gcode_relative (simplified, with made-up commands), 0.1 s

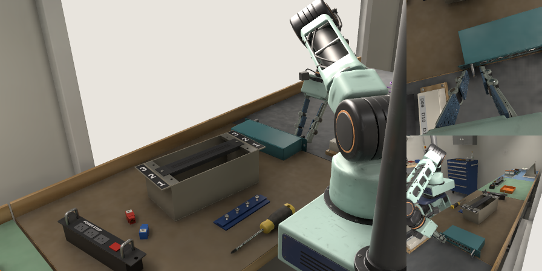R 439 -367 40, 0 49 -87, 100 2 1, 30. Base. Camera -281 625 639, 70 -57 -44, -65 -75 -6

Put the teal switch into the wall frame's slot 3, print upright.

G4 P0
